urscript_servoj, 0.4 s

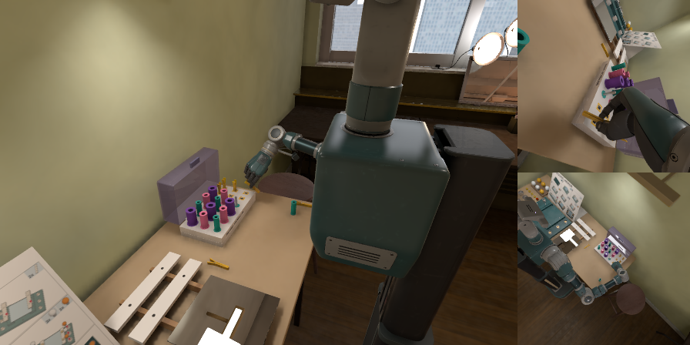R joints -8 51 20 87 93 -82 -110, 430 -434 86, 42 -1 -91, 7 100 2, 0, tips 15 37 125, 16 57 126, 7 44 67, -10 42 59, -21 41 53. Torso joints 756. Base. Camera 66 455 687, 31 -81 -49, -94 -35 -1
servoj([-0.1415, 0.8942, 0.3575, 1.5232, 1.6219, -1.4383, -1.9157])
rq_move(255)
set_thumb([0.015, 0.037, 0.125])
set_index([0.016, 0.057, 0.126])
set_middle([0.007, 0.044, 0.067])
set_ring([-0.010, 0.042, 0.059])
set_little([-0.021, 0.041, 0.053])
set_torso([0.756])
set_base([0.000, 0.000, 0.0000])

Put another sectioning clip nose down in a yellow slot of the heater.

servoj([-0.1562, 0.7681, 0.4304, 1.6182, 1.6070, -1.2939, -2.0940])
set_thumb([0.016, 0.043, 0.123])
set_index([0.017, 0.050, 0.124])
set_little([-0.021, 0.040, 0.053])
